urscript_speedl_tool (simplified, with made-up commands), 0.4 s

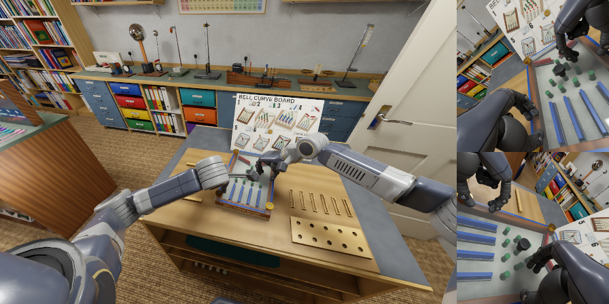R 154 489 430, 0 100 0, -68 0 73, 34, tips 15 22 124, 24 72 126, 7 71 125, -10 40 66, -21 39 59. L -18 485 365, 0 100 1, -4 1 -100, 25, tips 19 -33 122, 24 -73 125, 6 -73 125, -10 -40 66, -21 -39 59. Base. Camera 564, 0 65 76, 100 0 0

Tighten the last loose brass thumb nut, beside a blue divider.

right: speedl(in_tool([-0.001, -0.002, 0.000, 0.00, 0.00, 0.00]), a=5)
right: rq_move(161)
right: set_thumb([0.000, 0.000, 0.000])
right: set_index([0.000, 0.000, 0.000])
right: set_middle([-0.002, 0.002, 0.000])
right: set_ring([0.000, 0.000, 0.000])
right: set_little([0.000, 0.000, 0.000])
left: speedl(in_tool([-0.042, 0.023, -0.029, 0.01, 0.01, -0.03]), a=5)
left: rq_move(141)
left: set_thumb([-0.005, 0.024, 0.004])
left: set_index([0.000, 0.000, 0.000])
left: set_middle([0.000, 0.000, 0.000])
left: set_ring([0.000, 0.000, 0.000])
left: set_little([0.000, 0.000, 0.000])
set_base([0.000, -0.001, -0.002])
